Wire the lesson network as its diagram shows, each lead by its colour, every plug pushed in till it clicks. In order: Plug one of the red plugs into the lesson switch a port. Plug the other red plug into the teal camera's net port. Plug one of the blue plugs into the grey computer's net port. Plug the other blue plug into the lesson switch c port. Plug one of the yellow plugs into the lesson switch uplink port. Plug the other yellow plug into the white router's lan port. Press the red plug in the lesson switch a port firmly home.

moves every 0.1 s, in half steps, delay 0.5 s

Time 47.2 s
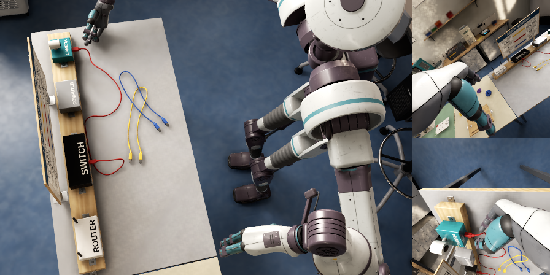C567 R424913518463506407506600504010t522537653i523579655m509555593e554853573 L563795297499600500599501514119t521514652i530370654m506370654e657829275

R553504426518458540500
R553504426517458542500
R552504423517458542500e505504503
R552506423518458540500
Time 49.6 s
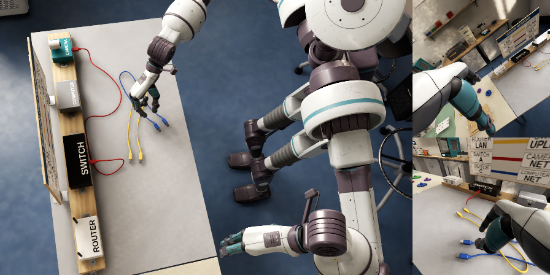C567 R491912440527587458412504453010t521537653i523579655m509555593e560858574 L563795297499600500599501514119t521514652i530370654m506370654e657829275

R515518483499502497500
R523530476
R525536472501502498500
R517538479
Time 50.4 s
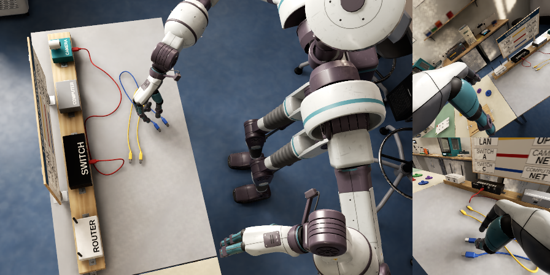C567 R495917435526587459412504453010t521537653i523579655m509555593e561862571 L563795297499600500599501514119t521514652i530370654m506370654e657829275

hold
hold
Rt500504500i500497500
Rt500505500i501496500
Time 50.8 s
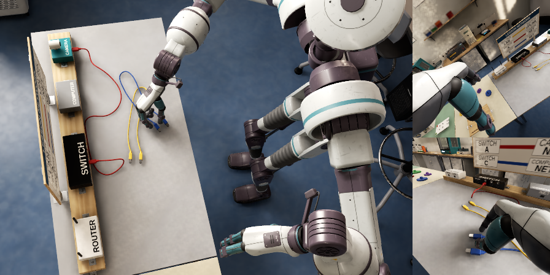C567 R497923433527587459411506454010t521537653i523579655m509555593e562866568 L563795297499600500599501514119t521514652i530370654m506370654e657829275

Rt500505500i501496500
Rt500505500i501495500
R502504501t500505500i500496500
Rt500505500i500495500
Rt500501500i500499500
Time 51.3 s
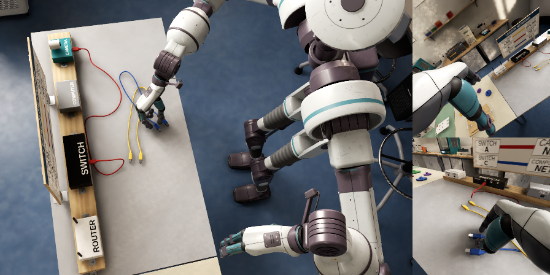C567 R497923433526587458411505454008t522539653i523578655m509555593e562867568 L563795297499600500599501514119t521514652i530370654m506370654e657829275

Rt500506498i501494498m500500499
Rt501512496i502489496m500499496
Rt501516494i502485494
R500500500i502486495m500500496
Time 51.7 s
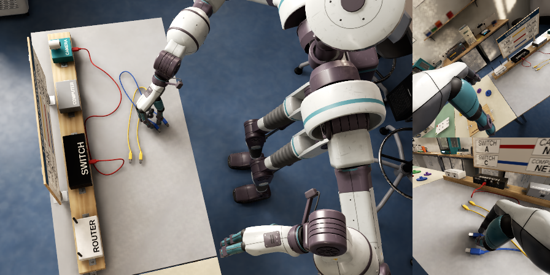C567 R497924433527587459411505454001t522543654i524574655m509555593e562867568 L563795297499600500599501514119t521514652i530370654m506370654e657829275

R500494500t500516495i502486495m500500496
R500484500t500513496i502488496m500500496e493488505
R500474500t500508498i501492498m500500496
R500466500t500507498i501494498m500500496
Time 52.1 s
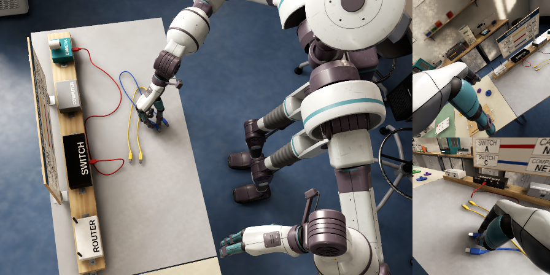C567 R497924433527587459411505454000t522544654i525572655m509555592e562867568 L563795297499600500599501514119t521514652i530370654m506370654e657829275

R500464500m500500496
R499470502i501493498m500500496
R500486500m500501497
hold
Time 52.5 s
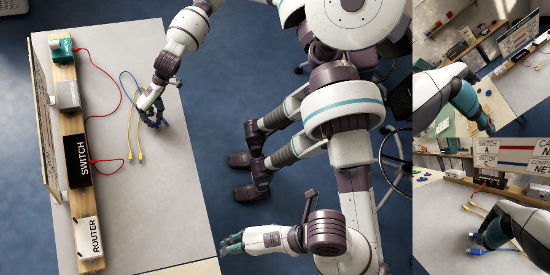C567 R497922433527587459411505454000t522545653i524572655m509554586e562866569 L563795297499600500599501514119t521514652i530370654m506370654e657829275

hold
hold
R494482504498504495500
R484468510495510488500
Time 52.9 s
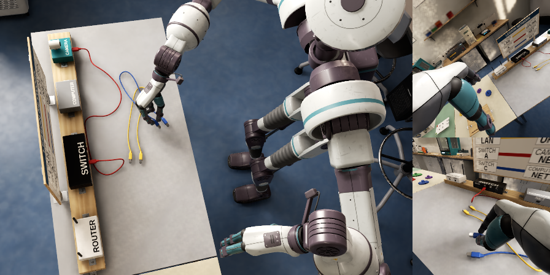C567 R497915433527587459411505454000t521545653i524572655m509554581e560863570 L563795297499600500599501514119t521514652i530370654m506370654e657829275

R469468518491520478500t501507498i501492498m500501499
R462482523489528468500i501493498
R453490528487534462500
R449496530487538460500
R449498530486538457500
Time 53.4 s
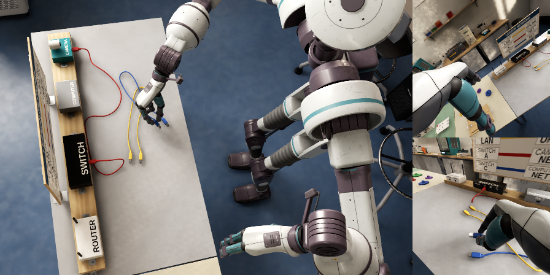C567 R497914433528586458411507455000t521545653i524572655m509555580e560863570 L563795297499600500599501514119t521514652i530370654m506370654e657829275

R449498530486538457500i501492498
R451500531486538457500t501509497i502490497
R452502530485538459500t501511497i502489496e496500498
R452504530487540460500t501512497i502488496
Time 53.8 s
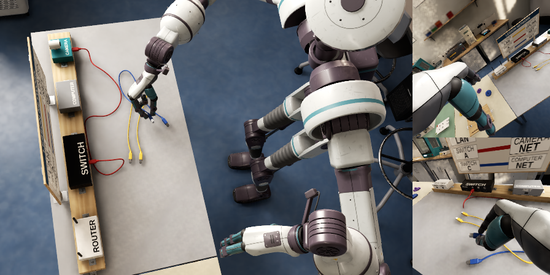C567 R490908437535576446407523471000t521545653i524572655m509556579e559861571 L563795297499600500599501514119t521514652i530370654m506370654e657829275

R452504530487540460500t502514496i502487495
R454504530486538457500t502515495i502485495
R454504529486538457500
R454506529485538459500
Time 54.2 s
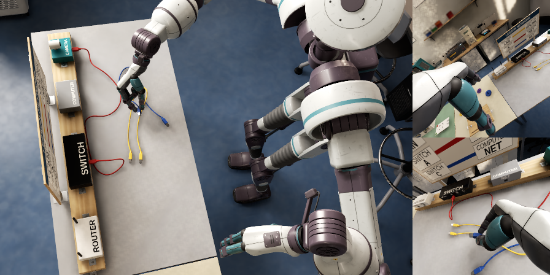C567 R479907443539557428414550493000t521545653i524572655m509556579e559862570 L563795297499600500599501514119t521514652i530370654m506370654e657829275

R455506527487538460500
R457508528487538458500
R457506528486538457500
R455508527485538459500
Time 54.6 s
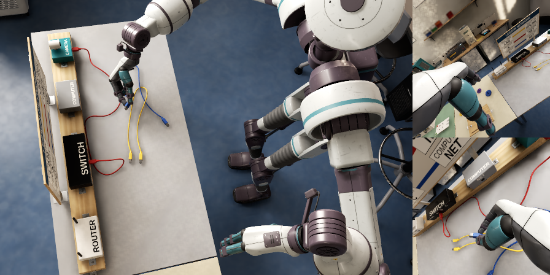C567 R468907448530537412434574508000t522545653i524572655m509556579e559863569 L563795297499600500599501514119t521514652i530370654m506370654e657829275

R454510524485538459500
R453512523487538460500e487502485
R452516521487536460500e484500483
R449520517488530465500
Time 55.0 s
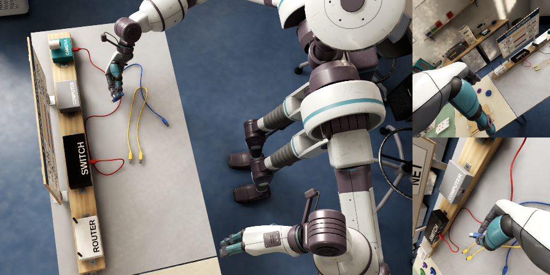C567 R458908454513520403463592514000t522545653i524572655m509556579e558865567 L563795297499600500599501514119t521514652i530370654m506370654e657829275

R453528510491524473500
R459528502495516484500
R468528497
R482518496
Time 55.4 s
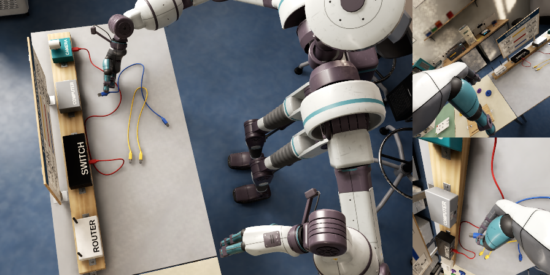C567 R448909459489509401497600509000t522545653i524572655m509556579e556866564 L563795297499600500599501514119t521514652i530370654m506370654e657829275

Rt501510497i502489497
Rt501509497i502491497
Rt500507498i501493498
hold
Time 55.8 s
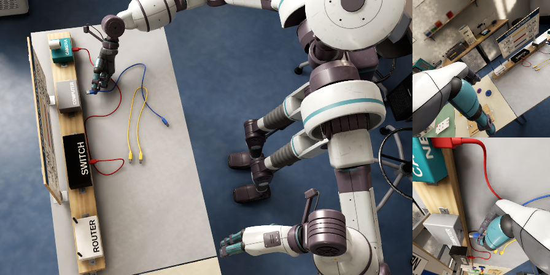C567 R437914462473505404518598500000t522545653i524572655m509556579e552868558 L563795297499600500599501514119t521514652i530370654m506370654e657829275

hold
R494496495505502498500
R488492492513502497500
R486492493t501508498i501492498
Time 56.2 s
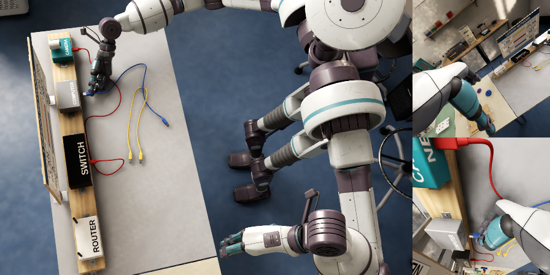C567 R434916461473505404518598500000t522545653i524572655m509556579e551868555 L563795297499600500599501514119t521514652i530370654m506370654e657829275

R488498496
R490502497
R489500499
R489500499
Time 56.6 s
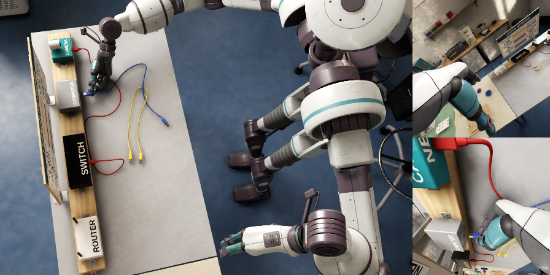C567 R434917461472507404519598502000t521545653i524572655m509556579e550868555 L563795297499600500599501514119t521514652i530370654m506370654e657829275

R492500498
R493498496
R493498496
R493498496t502509498i502491497
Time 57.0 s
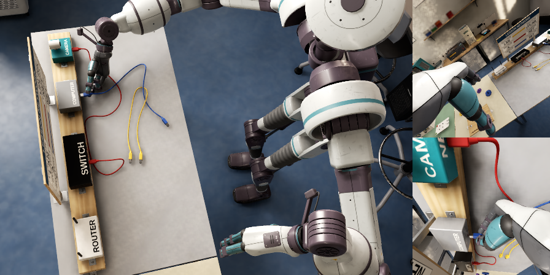C567 R432916460472511405519598506000t521545653i524572655m509556579e547866553 L563795297499600500599501514119t521514652i530370654m506370654e657829275

R491498496t503510497i502489496
R491500496t503511497i502487496
R492498494t503512496i502486495
R494500495t504514496i503484495
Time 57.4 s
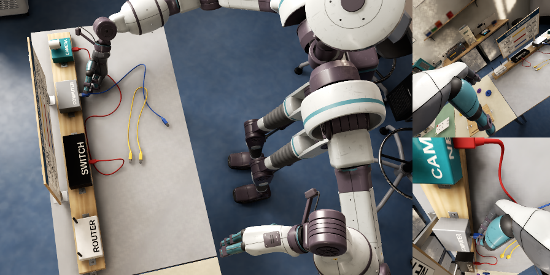C567 R430916460472511405519598506000t521545653i524572655m509556579e546866552 L563795297499600500599501514119t521514652i530370654m506370654e657829275

Ri503483494
hold
hold
R498500499t502507498i501492497
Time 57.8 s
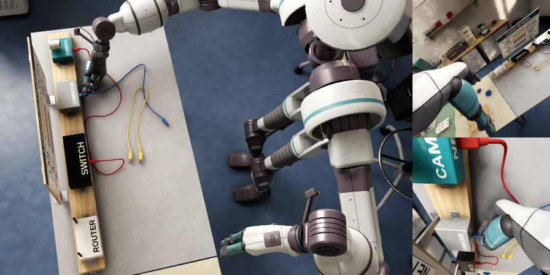C567 R429915460472511405519598506000t520546653i524573655m509556579e545866551 L563795297499600500599501514119t521514652i530370654m506370654e657829275

R502500501t500501500i501500500
R502502501t500499500i500501500
R504502500
R510502498t500499500i500501500
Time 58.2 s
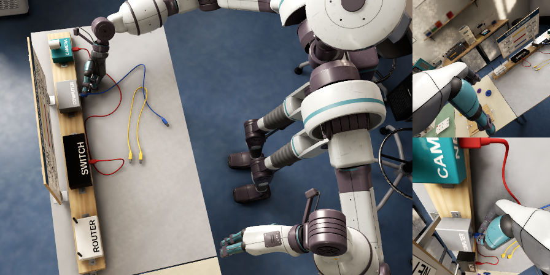C567 R428915459472511405519598506000t520547653i524573655m509556579e545866551 L563795297499600500599501514119t521514652i530370654m506370654e657829275

R516502499t500499500
R516502499t500495500i499505500m500500501
R514500498t501494500i499503500m500501504
Rm500500506
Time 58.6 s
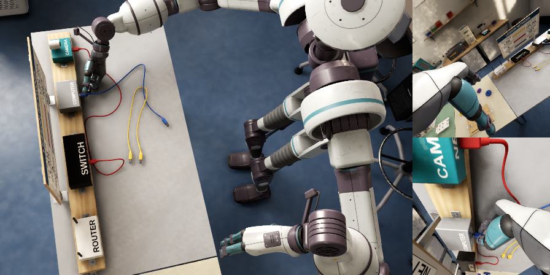C567 R429916460472511405519598506000t519545653i525574656m509556579e545866551 L563795297499600500599501514119t521514652i530370654m506370654e657829275

Rt502498500m500499506
R500500500i500499499m500498509
Rm500497506
Rt500502500i500496500m500499506
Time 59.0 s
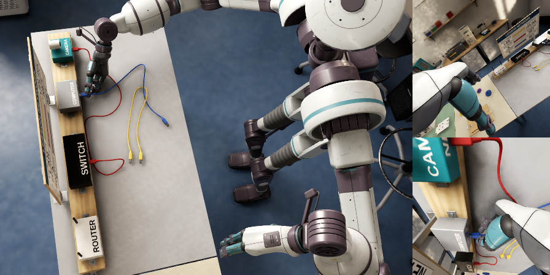C567 R431916459472511405519598506003t519543653i524576655m509556579e547867553 L563795297499600500599501514119t521514652i530370654m506370654e657829275

R500502500t500505500i500496500
R501502498i500496500
R501502498t500505500i501494500
Rt500504500
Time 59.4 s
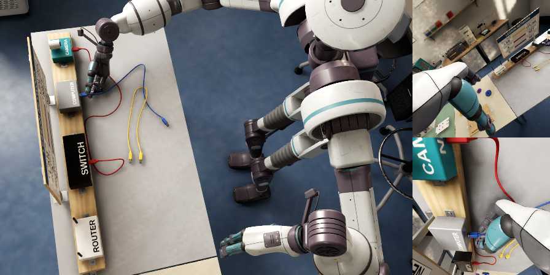C567 R432916459472511405519598506008t521539653i524578655m509555587e548867553 L563795297499600500599501514119t521514652i530370654m506370654e657829275

Rt500504500i501495500
Rt500501500i500498500
R498498499t501511497i502488496m500500498
R495496497t502520493i503479492m500499496
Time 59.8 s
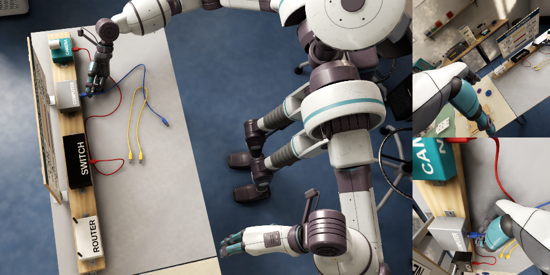C567 R432916459472511405519598506001t521542653i524574655m509554592e548867553 L563795297499600500599501514119t521514652i530370654m506370654e657829275

R490496497t503526490i505473489
R488496496t504528488i505471487m500500496
R487496496t505530487i506468485m500500496
R485496495t506532486i507466483m500500496
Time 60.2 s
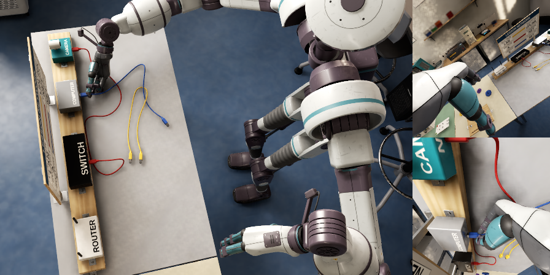C567 R432916459472511405519598506000t521545654i524570656m509554592e548867553 L563795297499600500599501514119t521514652i530370654m506370654e657829275

R483496494m500500496
R481494493m500500496
hold
Rm500501497
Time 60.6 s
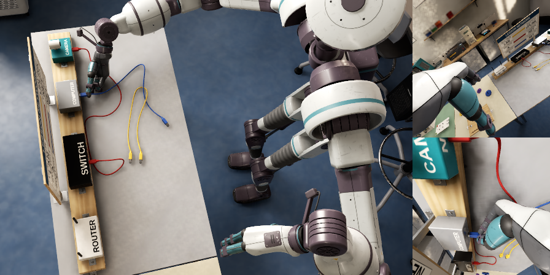C567 R432916459472511405519598506000t520548652i525569655m509554588e547867553 L564795297499600500599501514119t521514652i530370654m506370654e657829275

hold
hold
R495498497t506528488i506469485
R500500500500500500500t505513495i503485493m500499505
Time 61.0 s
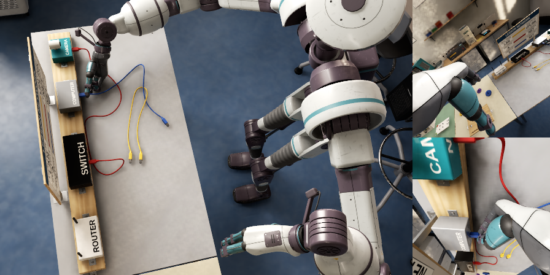C567 R430916459472511405520598506000t519549652i524569655m509554583e546867551 L564795297499600500599501514119t521514652i530370654m506370654e657829275

R500500500t503495500i500503499m500501509
R500500500t502489501i498510500m499501509
Rt502488501i498511500m499501508
R502500501t502489501m500499505
R503500504t501497500i500503500m500500502
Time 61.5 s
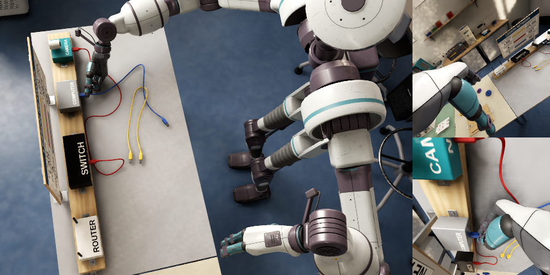C567 R430916459472512405520598506000t519548652i524569655m509555580e546867551 L563795297499600500599501514119t521514652i530370654m506370654e657829275

R504498509t500501500m500500501
R509498518i500499500
R514496529
R523486538e522486542
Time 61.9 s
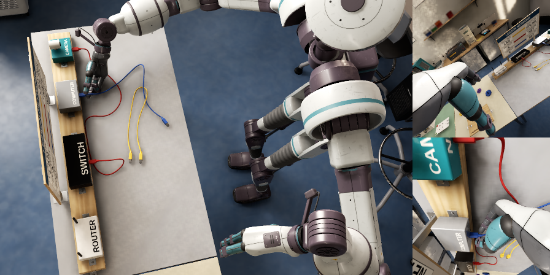C567 R430916459472512405520598506009t521538653i523578655m508555591e546867552 L563795297499600500599501514119t521514652i530370654m506370654e657829275

R530468539
R540448531502494505500
R549436518504486513500
R552450503510474525500
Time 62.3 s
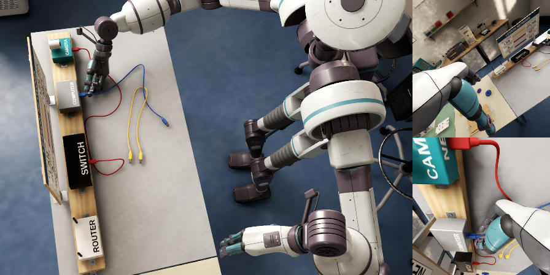C567 R432916461472512405520598506010t522537653i523580655m508555593e547866553 L563795297499600500599501514119t521514652i530370654m506370654e657829275

R552476490513464533500
R549492482515460537500
R546498480516460539500
R544502479515458541500
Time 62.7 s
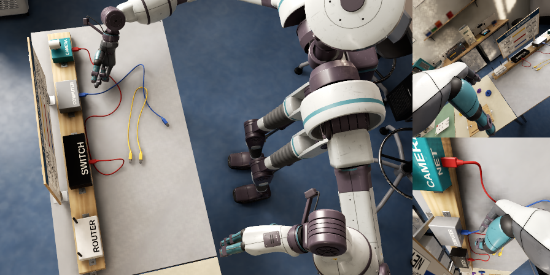C567 R439908469474512404517598508010t522537653i523579655m508555593e553863563 L563795297499600500599501514119t521514652i530370654m506370654e657829275

R545504478514458538500
R545504478514460538500
R545506478516460539500
R545506478516460539500e505490512
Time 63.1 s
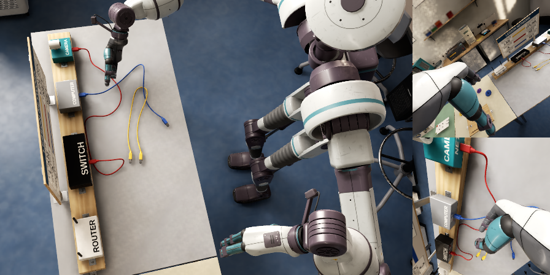C567 R451903466495519402490598519010t522537653i523579655m508555593e557859571 L563795297499600500599501514119t521514652i530370654m506370654e657829275

R543502477516460539500e505488512
R546504476516460539500e505492512
R547506477514460538500e506494510
R548506475514460538500
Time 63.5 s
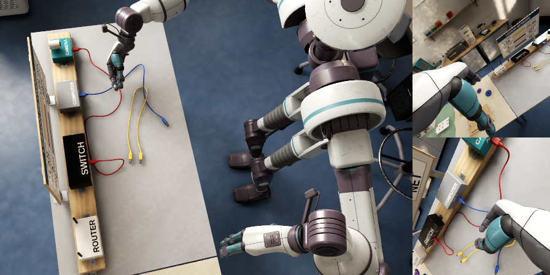C567 R461904462517531407456587521010t522537653i523579655m508555593e559858573 L563795297499600500599501514119t521514652i530370654m506370654e657829275

R546502474515460541500
R549506473516460539500
R548504475514460538500
R548504475514460538500
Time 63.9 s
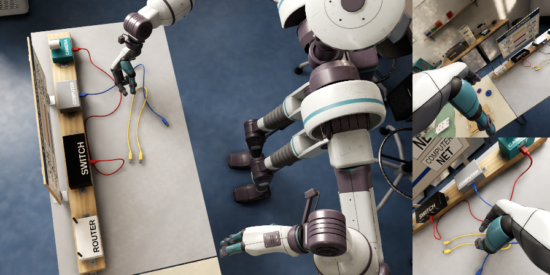C567 R470906458530547417430570515010t522537653i523579655m508555593e560857575 L563795297499600500599501514119t521514652i530370654m506370654e657829275

R550506476516460539500
R551506474514460538500
R548506475513462536500
R544506479513466531500
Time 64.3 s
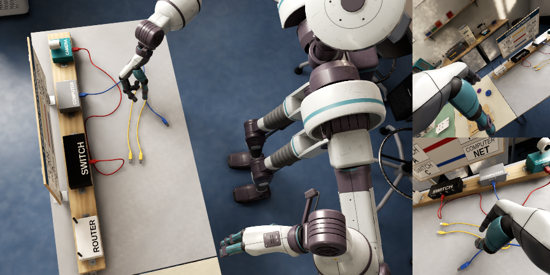C567 R482908453536568436410543495010t522537653i523579655m508555593e562856577 L563795297499600500599501514119t521514652i530370654m506370654e657829275

R536504482512472526500
R529504486508478520500
R521504490504484513500
R511502496503492508500
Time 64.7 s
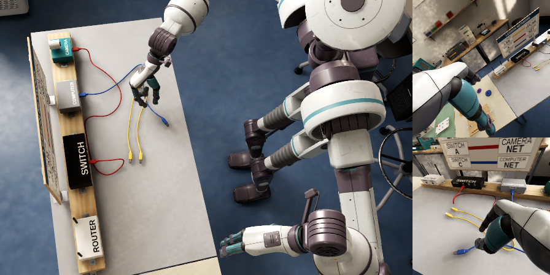C567 R491910449531583453406520474010t522537653i523579655m508555593e563855578 L563795297499600500599501514119t521514652i530370654m506370654e657829275

hold
hold
hold
R507510490
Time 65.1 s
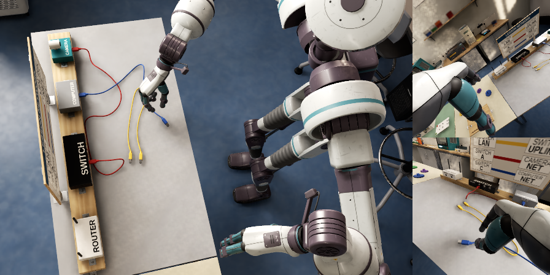C567 R499911445522591466411505455010t522537653i523579655m508555593e564856578 L563795297499600500599501514119t521514652i530370654m506370654e657829275

R514520480
R521532475e500522482
R521538475
R517540479500502500500
R512536486
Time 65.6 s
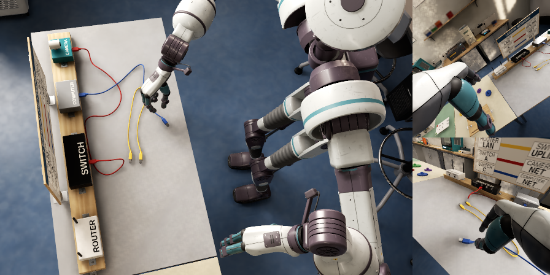C567 R500911445520593468412502452010t522537653i523579655m508555593e564856579 L563795297499600500599501514119t521514652i530370654m506370654e657829275

R505528494
R501520498
hold
hold
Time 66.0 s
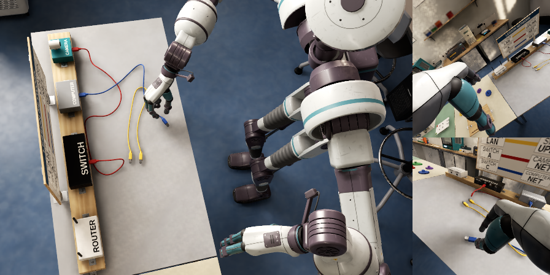C567 R504917441520593468412502452010t522537653i523579655m508555593e565860575 L563795297499600500599501514119t521514652i530370654m506370654e657829275

R500504500
Rt499500500
Rt499502500i500499500
Rt499505500i500496500
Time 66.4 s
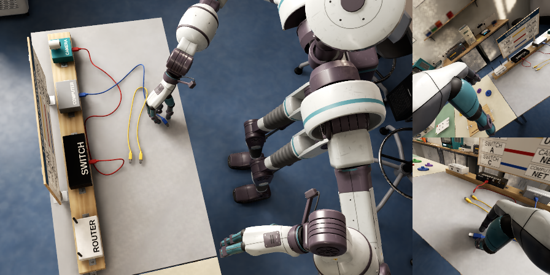C567 R505923439520593468412502453010t522537653i523579655m508555593e566864573 L563795297499600500599501514119t521514652i530370654m506370654e657829275

hold
Rt499506499i500496500
Rt499507499i500496500
Rt499507499i500496500
Ri501495500
Rt499500500i500497500
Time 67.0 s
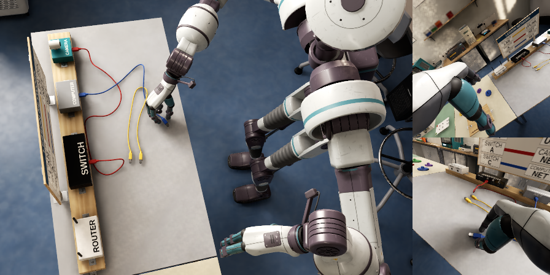C567 R505923439520593468412503453008t522538654i523577655m508555593e566864573 L563795297499600500599501514119t521514652i530370654m506370654e657829275

Rt500506498i501495498m500499499
Rt500512496i502490496m500499496
Rt500517495i502486495
R500498500m500500496
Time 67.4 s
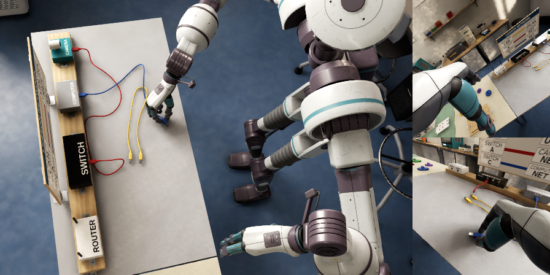C567 R505923439520593468412503453002t522542653i524573655m508555593e566864573 L563795297499600500599501514119t521514652i530370654m506370654e657829275

R500490500t500515495m500500496
R500478500t501512496i502488496m500500496
R500470500t501507498i501493498m500500496
R500466500t501505499i501494498m500500496
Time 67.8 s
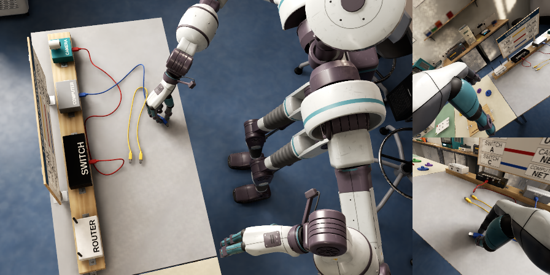C567 R505924439520593468412503453000t523543653i525571654m508554591e566864573 L563795297499600500599501514119t521514652i530370654m506370654e657829275

R500466500m500500496
R500478500m500500496
hold
R500500500t500507498m500501498
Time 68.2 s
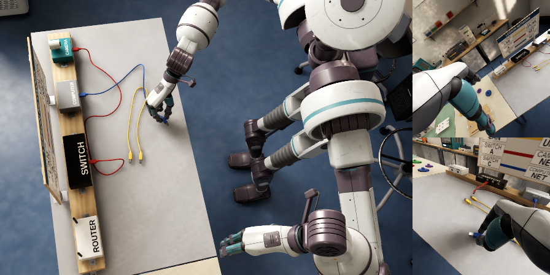C567 R505921439520593468412502453000t522544653i524571655m508554586e566863574 L563795297499600500599501514119t521514652i530370654m506370654e657829275

hold
R497496501501500498500
R494482499499504493500
R485470495496510487500
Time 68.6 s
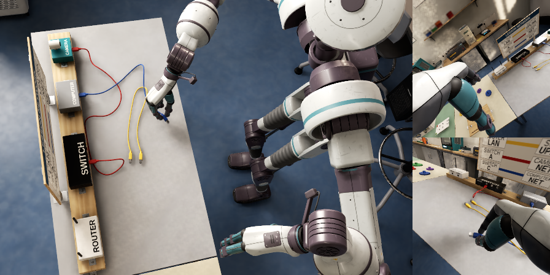C567 R505915439520593468412502453000t522543653i524571655m508554581e565862574 L563795297499600500599501514119t521514652i530370654m506370654e657829275

R472470488491520478500e479498488
R462480486488528470500e477504479
R454488484486534462500
R451494482485538459500t501508498i501493498m500501499
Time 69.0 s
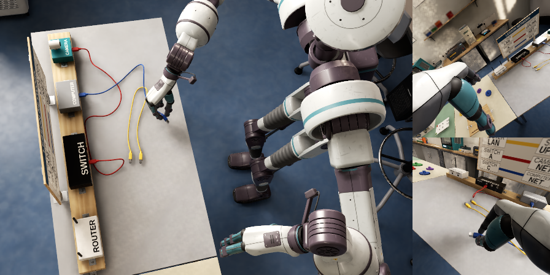C567 R505914439521592468412503453000t522543653i524571655m508555580e564861574 L563795297499600500599501514119t521514652i530370654m506370654e657829275

R451496482485538459500t501510497i501491497
R453498483485538459500t502511497i502490497
R453498481485538459500t502512496i502488496
R453502481486538457500t502514495i502487495
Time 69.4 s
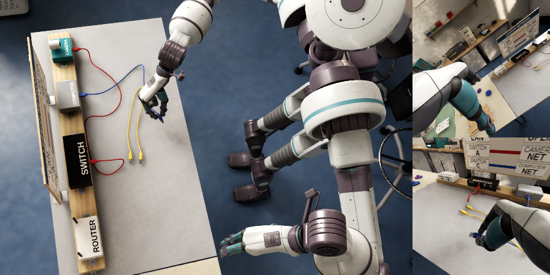C567 R499909436531585457407517467000t522543653i524572655m508555580e561861572 L563795297499600500599501514119t521514652i530370654m506370654e657829275

R453504481485538459500i502486495
R453504481485538459500
R456504480485538459500
R456504480485540459500
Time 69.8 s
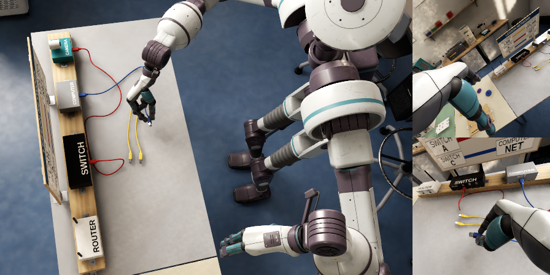C567 R489907431540568438411544490000t522544653i524571655m508556579e557866565 L563795297499600500599501514119t521514652i530370654m506370654e657829275

R459506479485540459500e490518466
R458506481485538459500
R458508481485538459500
R459510479486538457500
